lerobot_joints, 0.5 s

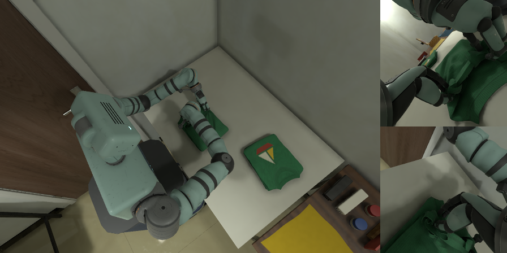R joints 74 6 -76 82 86 -72 16, 353 168 820, 1 -20 -98, -5 98 -20, 15, tips 12 25 105, 18 52 105, 4 54 105. L joints 29 25 -4 87 109 -111 -33, 473 179 819, 1 -20 -98, -5 98 -20, 14, tips 12 -25 105, 17 -52 105, 3 -52 105. Torso joints 246. Base. Camera 207 -332 1859, 12 40 -91, 84 -53 -12
{"right_j1.pos": 73.6, "right_j2.pos": 6.2, "right_j3.pos": -75.8, "right_j4.pos": 81.9, "right_j5.pos": 86.0, "right_j6.pos": -72.3, "right_j7.pos": 15.7, "right_grip.pos": 19, "right_thumb_x.pos": 11.9, "right_thumb_y.pos": 25.1, "right_thumb_z.pos": 104.6, "right_index_x.pos": 18.0, "right_index_y.pos": 52.0, "right_index_z.pos": 104.9, "right_middle_x.pos": 3.9, "right_middle_y.pos": 53.9, "right_middle_z.pos": 105.2, "left_j1.pos": 29.0, "left_j2.pos": 25.1, "left_j3.pos": -3.8, "left_j4.pos": 87.3, "left_j5.pos": 109.5, "left_j6.pos": -110.6, "left_j7.pos": -32.7, "left_grip.pos": 18, "left_thumb_x.pos": 11.8, "left_thumb_y.pos": -25.0, "left_thumb_z.pos": 104.8, "left_index_x.pos": 17.0, "left_index_y.pos": -51.7, "left_index_z.pos": 104.9, "left_middle_x.pos": 3.2, "left_middle_y.pos": -51.9, "left_middle_z.pos": 105.1, "t1.pos": 245.7, "forward.pos": 0.0, "left.pos": 0.0, "turn_left.pos": 0.0}

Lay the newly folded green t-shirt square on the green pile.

{"right_j1.pos": 67.9, "right_j2.pos": 9.2, "right_j3.pos": -73.2, "right_j4.pos": 85.6, "right_j5.pos": 80.7, "right_j6.pos": -63.7, "right_j7.pos": 10.0, "right_grip.pos": 28, "right_thumb_x.pos": 12.8, "right_thumb_y.pos": 21.5, "right_thumb_z.pos": 104.6, "right_index_x.pos": 18.0, "right_index_y.pos": 57.5, "right_index_z.pos": 105.6, "right_middle_x.pos": 3.9, "right_middle_y.pos": 57.0, "right_middle_z.pos": 105.2, "left_j1.pos": 30.9, "left_j2.pos": 27.5, "left_j3.pos": -8.7, "left_j4.pos": 90.3, "left_j5.pos": 104.4, "left_j6.pos": -112.3, "left_j7.pos": -26.2, "left_grip.pos": 28, "left_thumb_x.pos": 12.2, "left_thumb_y.pos": -21.6, "left_thumb_z.pos": 104.8, "left_index_x.pos": 18.1, "left_index_y.pos": -57.1, "left_index_z.pos": 105.1, "left_middle_x.pos": 3.2, "left_middle_y.pos": -57.0, "left_middle_z.pos": 105.1, "t1.pos": 245.7, "forward.pos": 0.1, "left.pos": 0.0, "turn_left.pos": 0.0}
